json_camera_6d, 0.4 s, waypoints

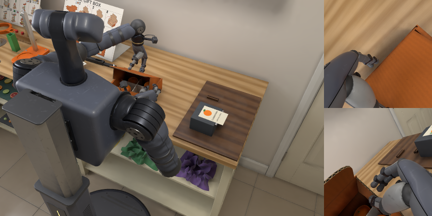R -53 -98 1392, 9 -44 89, 99 -3 -11, 13, tips 15 32 125, 24 61 126, 7 61 125, -10 40 66, -21 40 59. L -133 -195 1502, -39 91 15, -42 -3 -91, 96, tips 15 12 123, 24 -106 124, 6 -106 126, -10 -40 66, -22 -39 60. Base. Camera 1815, 2 -71 -70
{"right": {"position": [-0.053, -0.098, 1.392], "rotation": [-0.071, -0.898, -0.434, 0.994, -0.025, -0.110], "gripper": 0.013, "thumb": [0.015, 0.032, 0.125], "index": [0.024, 0.061, 0.126], "middle": [0.007, 0.061, 0.125], "ring": [-0.010, 0.040, 0.066], "little": [-0.021, 0.040, 0.059]}, "left": {"position": [-0.133, -0.195, 1.502], "rotation": [0.819, 0.414, -0.398, -0.422, -0.035, -0.906], "gripper": 0.096, "thumb": [0.015, 0.012, 0.123], "index": [0.024, -0.106, 0.124], "middle": [0.006, -0.106, 0.126], "ring": [-0.010, -0.040, 0.066], "little": [-0.022, -0.039, 0.060]}, "base": [0.000, 0.000, 0.000]}

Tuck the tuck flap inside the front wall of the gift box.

{"right": {"position": [-0.089, -0.102, 1.346], "rotation": [-0.412, -0.849, -0.330, 0.906, -0.343, -0.248], "gripper": 0.005, "thumb": [0.015, 0.033, 0.124], "index": [0.024, 0.051, 0.126], "middle": [0.007, 0.053, 0.125], "ring": [-0.010, 0.040, 0.066], "little": [-0.021, 0.040, 0.059]}, "left": {"position": [-0.134, -0.190, 1.503], "rotation": [0.819, 0.414, -0.396, -0.423, -0.029, -0.905], "gripper": 0.096, "thumb": [0.017, 0.009, 0.124], "index": [0.024, -0.105, 0.125], "middle": [0.006, -0.106, 0.126], "ring": [-0.010, -0.041, 0.065], "little": [-0.021, -0.039, 0.059]}, "base": [0.000, 0.000, 0.000]}
